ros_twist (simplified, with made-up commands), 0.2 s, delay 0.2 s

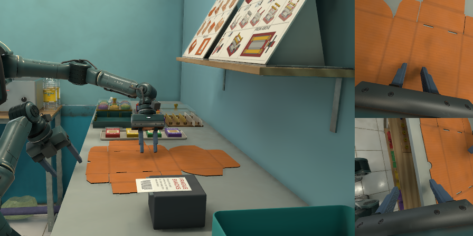R 327 -10 9, 46 33 -82, 87 2 49, 75. L 588 72 32, 1 -47 -88, -100 -2 0, 35. Base. Camera 460 -1040 361, 19 96 -19, 98 -19 4

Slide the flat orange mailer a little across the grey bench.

right_twist: {linear: {x: 0.000, y: 0.000, z: 0.000}, angular: {x: 0.00, y: 0.00, z: 0.00}}
right_gripper: {position: 0.075}
left_twist: {linear: {x: 0.002, y: -0.004, z: -0.063}, angular: {x: 0.00, y: 0.00, z: 0.00}}
left_gripper: {position: 0.035}
cmd_vel: {linear: {x: 0.000, y: 0.000}, angular: {z: 0.00}}
